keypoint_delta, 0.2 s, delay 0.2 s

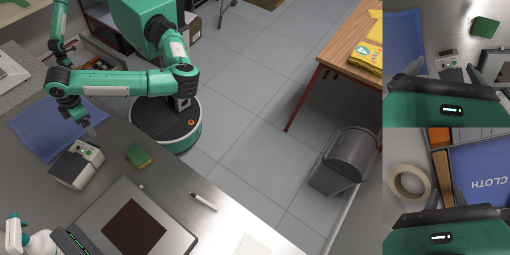R -825 1183 1270, 0 100 1, 77 0 -63, 40. L -387 734 519, 0 100 0, 64 0 -77, 110. Base. Camera 1229, -1 83 56, 100 1 0

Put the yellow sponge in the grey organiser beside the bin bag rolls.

R518408480459500523542500479 L501500500 B500500500
